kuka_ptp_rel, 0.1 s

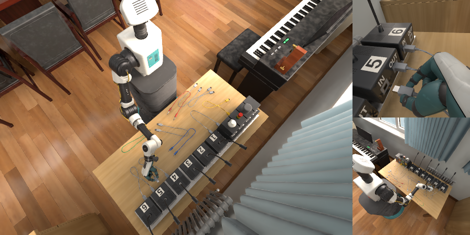R joints 14 20 85 -23 -59 114, 558 -466 53, 71 0 -71, 0 -100 0, 5, tips 17 32 124, 16 59 126, 7 45 63, -10 43 56, -22 42 51. Torso joints 325. Base. Camera 660 -373 1199, -25 24 -94, 70 72 0

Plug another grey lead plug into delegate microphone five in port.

PTP_REL {A1 0.32, A2 -0.09, A3 -0.39, A4 -0.07, A5 0.12, A6 -0.06}
GRIP(0.0)
SET_thumb({thumb_x -0.8, thumb_y -3.3, thumb_z 1.7})
SET_index({index_x -1.0, index_y 3.4, index_z 1.9})
